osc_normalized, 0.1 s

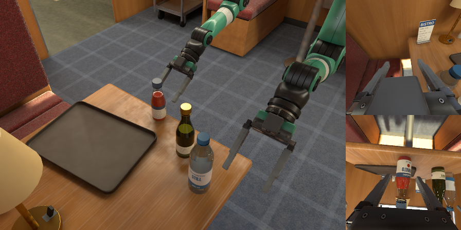R 319 -202 82, 84 -1 -54, 1 100 0, 74. L 534 199 205, 84 0 -54, 0 -100 0, 80. Base. Camera 890 294 704, -56 -46 -69, -62 78 -1

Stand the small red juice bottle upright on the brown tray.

[0.074, -0.003, -0.033, 0.000, 0.000, 0.000, -0.70, 0.000, 0.000, 0.000, 0.000, 0.000, 0.000, -1.00, 0.000, 0.000, 0.000]
